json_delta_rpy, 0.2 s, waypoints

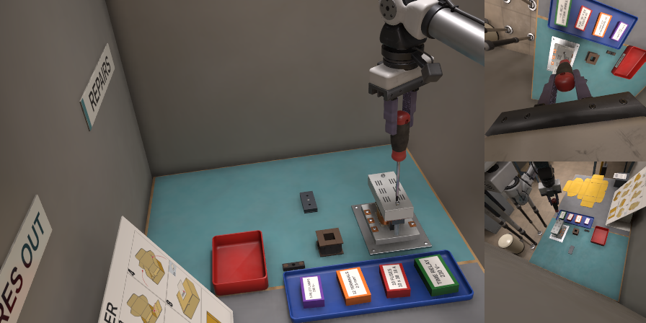R 567 -27 289, 1 -1 -100, 88 48 0, 31. Base. Camera 846 821 785, 2 -85 -53, -99 6 -13

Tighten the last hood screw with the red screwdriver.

{"arm": {"position": {"x": -0.6, "y": 1.4, "z": 0.0}, "rotation": {"roll": -0.4, "pitch": 0.3, "yaw": 32.0}, "grip": 0.20}, "base": {"forward": -0.1, "left": 0.0, "turn_left": 0.0}}
